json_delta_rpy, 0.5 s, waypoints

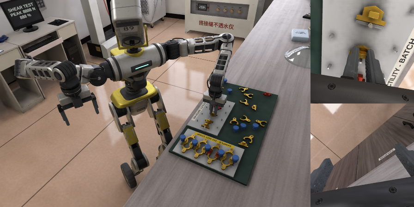R 292 -362 297, 0 0 -100, 0 100 0, 110. L 361 277 44, 0 0 -100, -88 -48 0, 13. Base. Camera 1043 -392 881, -70 34 -63, 49 87 -8

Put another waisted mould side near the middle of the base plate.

{"right": {"position": {"x": 0.6, "y": -0.2, "z": -0.1}}, "left": {"position": {"x": -0.2, "y": 0.1, "z": 1.1}, "rotation": {"roll": 0.0, "pitch": 0.3, "yaw": 0.4}, "grip": 0.25}}
